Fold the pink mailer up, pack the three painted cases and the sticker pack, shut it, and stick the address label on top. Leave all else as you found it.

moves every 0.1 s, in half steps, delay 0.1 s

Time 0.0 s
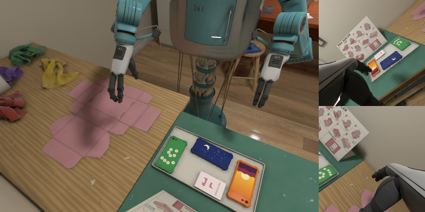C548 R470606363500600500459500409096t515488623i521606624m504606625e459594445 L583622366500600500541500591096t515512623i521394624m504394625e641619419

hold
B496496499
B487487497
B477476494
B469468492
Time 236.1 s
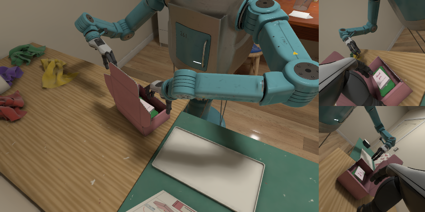C548 R439631422508596472566474430072t516505625i521591626m504593625e445626506 L494633367486599508562515423082t515503624i521406625m504405625e584586336

R532496442497464508500 L494484450500532520500t500493501i500505501m500503500
R528496447497468506500 L495484452500530520500t500499500i500499500m499500500
R518498466498480504500 L497492470499518512500i500498500m500499500
L499498490500506504500
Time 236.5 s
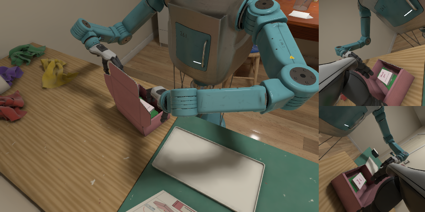C548 R445630410510596472582476448080t515499624i521594625m504594625e443623491 L493630357474596514540524412077t515499625i521407626m504407625e582589336

hold
hold
R481498490498486502500t500504500i500496500m500497500 L486500483496514500500t500498500i500502500m500503500
R463496478498472504500t500506501m500499500 L474496469494528503500i500501500m500501500
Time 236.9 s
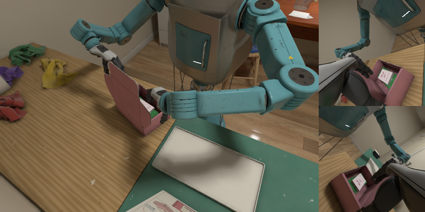C548 R445630410510596472584477450080t515499624i521594625m504594625e443623489 L492630357474595514538524411080t515501624i521406626m504406625e581590337

R457496473498466504500t500513501i500492501m500496500 L468496461496534502500t500492501i500504501m500503500
R463496474498468504500t500503500i500497500m500496500e480444450 L470496467496532500500t500496500i500504500m500504500
R487496477498478502500t500504500i500496500m500498500e483454470 L473496493496520500500t500497500
R511498477498490500500t500497500i500501500m500498500e492474485 L476498517498510500500
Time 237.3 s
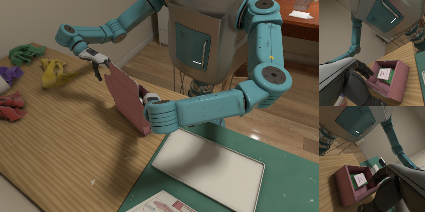C548 R437629404514596474594479472065t516508625i521587625m504589625e440613478 L486629350476595517516522404070t515495625i521410626m504410625e566589339

R525500475500496500500e500490486 L479500526500506500500t500498500
R525500475t500499500i500501500m500498500 L479500526t500493500i500503500m500503500
R523502485498512498500 L487502524502486502500t500501500i501500500m500501500e515500494
R520500496494528497500 L496502519505472506500t500496500i500504500m500503500
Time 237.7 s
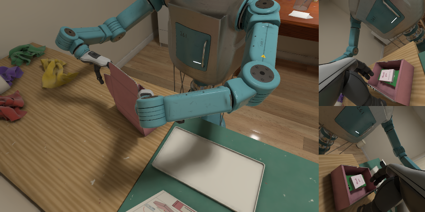C548 R442629399515595474594478474067t515506625i521588626m504588625e439610474 L481629355476595518513522403064t515492625i521412626m504413625e560589341

R519502504493534495500 L506502515505466508500t500502500i500501500m500499500
R515504504492534497500 L508502515503464508500i500501500m500499500
R513504507492534499500 L509504513503464508500i500499500m500499500
R513504509492534499500 L509504513503466510500t501502500
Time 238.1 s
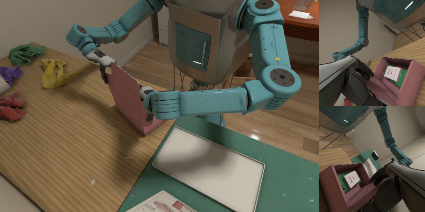C548 R445630399509594466585475453066t515506625i521588625m504588625e440617483 L482629358467594513536525410065t514493625i521414626m504412625e571591338

R517504508490534499500 L510504515501466510500
R519504506490536499500 L510506517501466510500
R519506506490534499500m499500500 L508506519503466510500m499500500e552490498
R521506504490534499500 L508506519503466510500t502498500i500502500m499501500
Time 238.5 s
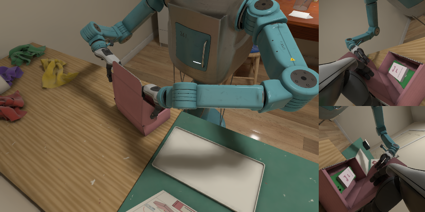C548 R449630401499591458570471435066t514506624i521588625m505587625e443624494 L483630361459591504556529422066t513494625i521413626m505413625e584591337

R524508501490534499500 L504508522501464510500t502493500i500504500m499502500
R528508499488534499500t503501500 L503508526501466512500t503490500i500507500m500503500
R528508495488530499500t504501500m499502500 L501508528503470512500t503493500i500504500m500501500
R527508493490526499500 L498508532503476510500t502494500i500503500m500503500e508522503
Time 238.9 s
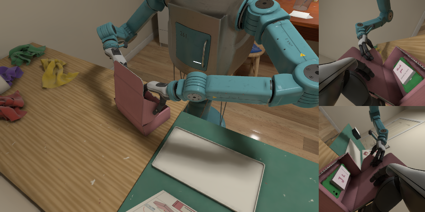C548 R453631401488587453552465422066t513506624i521588625m504586625e448630503 L484631366452587494571535438058t513490624i521418626m504416625e592588337

R533510488490522499500t505502500 L492508535501478512500t502502500i500496500m500499500e501554510
R540512477488518503500t506502500m499503500 L483510542498480514500t503506500i500494500m500496500e491570513
R534508482492512503500t506499500i500503500m499506500 L485504532499488508500e485550512
R505500508509500493500t506499500m499506500 L506496499507500489500t504506500i500494500m500494500
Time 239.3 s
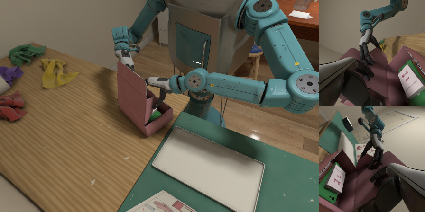C548 R460633398479583448541459419068t514505624i521588625m504588625e456637504 L482633374446583486575541449065t514495624i521415626m504414625e592596338

R479492530520494482500t505502500i500499500m499502500 L527490471514504478500t502501500i500499500m500499500
R470484542515500476500t502503500i500499500m500501500 L538482464522498481500t502499500
R475480547507510473500t499509500i500496500m501497500 L543478469527490489500t500497500
R479476549503516470500t498514500i500493500m501495500 L545476473530484497500t499497500
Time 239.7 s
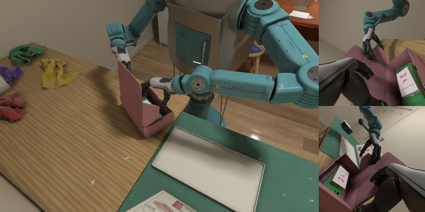C548 R457631404491589456536462415069t518506624i521588625m503592625e453634505 L488630369456590497580538454069t517497624i521413626m504412625e595589337

R479478549498520468500t497499500i500499500m500496500 L546478475530480499500
R479478549497522470500m500498500 L546478475530478499500
R483480542497520474500 L540480479526480499500
R490490523 L523490489516490500500
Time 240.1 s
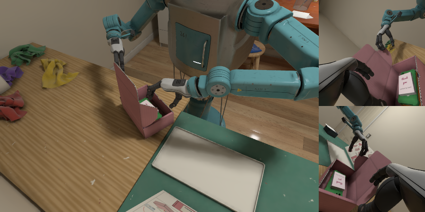C548 R453626415505589455513455412064t515508624i521586625m504588625e454633516 L498625364456589510586545476067t516494624i521413626m504412625e608586340

R497498506502502496500m500499500
hold
hold
hold
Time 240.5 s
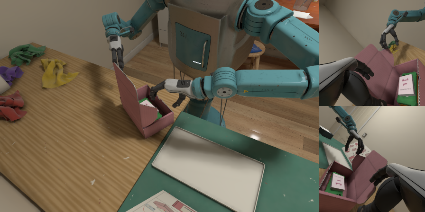C548 R453625417507589455509455411066t515507624i521587625m504587625e454632518 L500625364456589513587546480067t516494624i521413626m504412625e612585341

R494490519499510488500 L519492488512490501500
R484482534497518474500t500503500i500497500m500497500 L534484476524482499500t500497500i500502500m500503500
R468488524494520468500t500507500m500498500 L520488464530480501500i500501500m500501500
R451500497494518468500t501514500i500492500m500496500 L491498451532482502500t500491500i500504500m500503500
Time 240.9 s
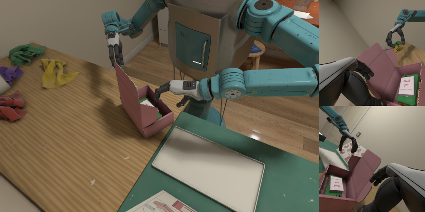C548 R451622421514587453496453412063t515508624i521586625m504586625e456632522 L504622361455587519588547493064t516493624i521414626m504414625e617584343

R437508479494516468500t500500501i500499500m500499500 L471506439534484502500t500499500i500500499m500501500
R434508471494516466500t500496500i500501500 L465508437532484502500t500493500i500504500m500503500
R434506471492518467500 L465508439532484502500t499502500i501500500m500501500
R439508473493516471500 L466508443531484505500i500500501
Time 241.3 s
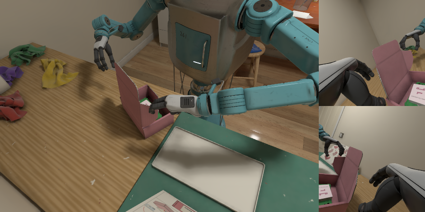C548 R438623417529579446474453416058t515511625i521583625m504584625e456634519 L498623349450580534587548515056t516488624i521416625m504416625e614587342

R462506482496510482500 L478506464521490504500i500499500
L492502487t500502500
L502500498500498500500
hold
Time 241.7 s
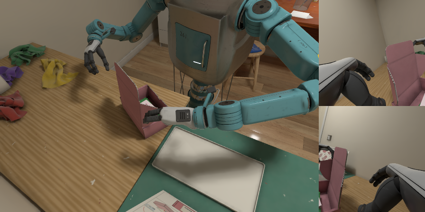C548 R432624414534574442464454419060t515509624i521584625m504584625e455634515 L494624343447574541585546526059t515490624i521416625m504416625e610592341

L500500500
hold
R506500503t500498500i500503500m500503500 L504500502498502500500t500497500i500503500m500503500
R539496526503498508500t500492500i500508500m500508500 L521498508488508497500t500495500i500505500m500505500
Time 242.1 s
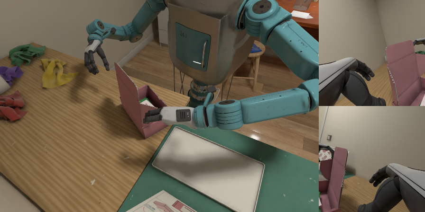C548 R432624414534574442464454419060t515509624i521584625m504584625e455634515 L494624343447574541585546526059t515490624i521416625m504416625e610592341

R574492550506496517500i500508500e528504555 L538496514477516494500t500495500i500505500
R593488562506494521500 L548494517471522493500t500495500i500505500m500505500
R589490557506492519500 L550496515471522493500t500498500i500501500m500501500
R560498530504484520500 L548498515471522495500t500493499i500505499m500502499
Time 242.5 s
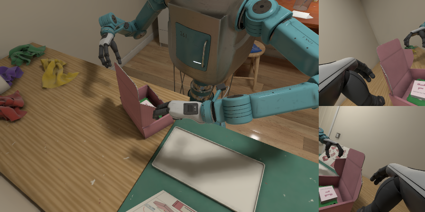C548 R447622424526580446472453417075t515502624i521592625m504592625e461635525 L503623345454582533588546508048t515485624i521422625m505422625e615589342

R528506503504476522500 L544498517471522495500t500497500i500504500m500504500
R511508487504470522500 L526502521473524497500t500496500i500505500m500505500
R504510483504468522500 L509506527478528498500t500497500i500504500
R502510482504468522500 L499510530480530500500t500499500i500501500m499500500
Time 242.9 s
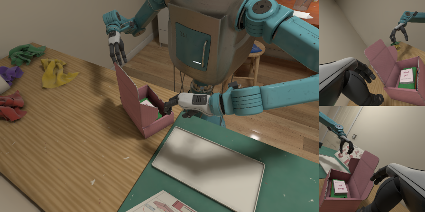C548 R453624425521586453495453412076t515501624i521592625m504592625e459632528 L511624349461589523589543483039t515481624i521426625m505426625e620586344

R504510479502468522500 L498512532480530500500t500494500i500503500m500501500e483504492
R504510479502468522500 L498512532480530500500t500501500i500499500m499500500e479500490
R504510481504470522500 L497510530480530500500t500496500i500503500m500502500
R504510481504470522500 L496512533480530500500t500499500i500502500
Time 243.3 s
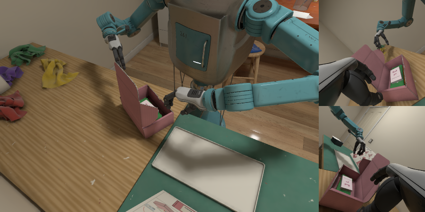C548 R454626421517590460523457413076t515501624i521592625m504592625e452629521 L510626355465592517582539457035t515478624i521428625m504427625e617587343

R504510481502470522500 L490514535480530500500t500496500i500504500m500505500
R504508481502468522500 L467524548483526496500t500496500i500504500
R502508482503468524500 L442536559485522490500m500505500
R502510482503470524500 L427540564485518490500t500497500m500501500
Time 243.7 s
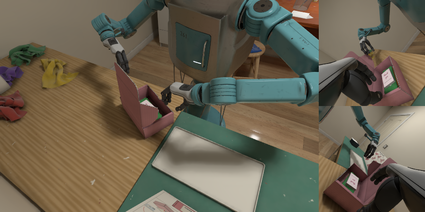C548 R454628417510593466550465421076t515501624i521592625m504592625e447627513 L506631364470595511571530437027t516474624i521433625m504431625e609589340

R500510478504470520500t500502500i500498500m500498500 L427542566485518490500t500491498i500506499m500503499
R482504464503470512500t500505500m500499500 L429542566485518490500t500499500i500501500m500501500e386510492
R466496447500474504500t500504500m500498500 L431544564487518487500t500495498i500504499m500503499
R483496439498488500500t500504500i500498500 L434556556486510481500t500504501i500497501m500500501
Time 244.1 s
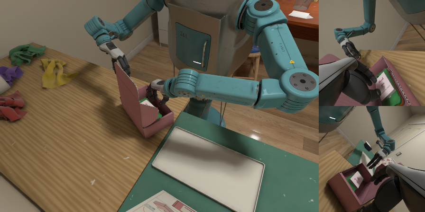C548 R452630411506595469570474434072t515504624i521591625m504591625e443624502 L490640378479598504563517424019t516469624i521436625m504434625e586594337

R510498443496504498500t500510500i500493500m500496500 L443570545487500477500t500506501i500495501m500498501
R514498466t500502500i500499500m500499500 L469558526492498485500i500495501
R507498489t500498500i500500499m500499500 L491542507m500498500
Ri500502500 L500534498
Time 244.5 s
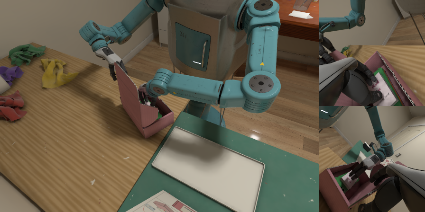C548 R452629401507594468570472434063t515510624i521587625m504588625e443623491 L481653386492600497563503422027t515474624i521432626m504432626e565597341

L502532500
L502524500
hold
Lt499499500
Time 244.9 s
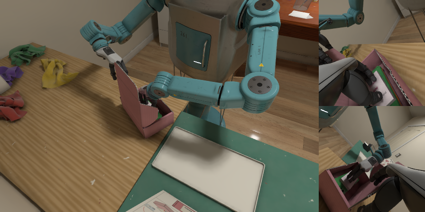C548 R452629401507594467570472434068t515506624i521588625m504588625e443623491 L481655386491600496563503422028t516475624i521432625m504432625e565599342

hold
R498500498 Li500499500
hold
R496500496
Lt499498501
Lt499500501
